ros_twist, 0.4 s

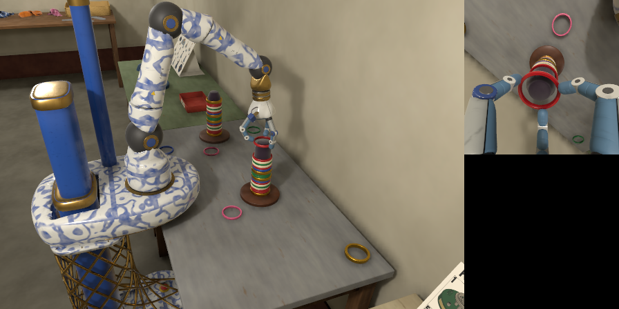R 454 -2 236, 4 -12 -99, -28 95 -12, 62, tips 0 -45 149, 30 19 133, -30 20 133. Base. Camera -9 -990 837, 29 80 -52, 95 -33 2

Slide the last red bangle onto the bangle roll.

twist: {linear: {x: 0.000, y: 0.000, z: -0.094}, angular: {x: 0.01, y: 0.00, z: 0.00}}
gripper: {position: 0.047}
thumb: {thumb_x: 0.000, thumb_y: 0.000, thumb_z: 0.000}
index: {index_x: 0.000, index_y: 0.000, index_z: 0.000}
middle: {middle_x: 0.000, middle_y: 0.000, middle_z: 0.000}
cmd_vel: {linear: {x: 0.000, y: 0.000}, angular: {z: 0.000}}
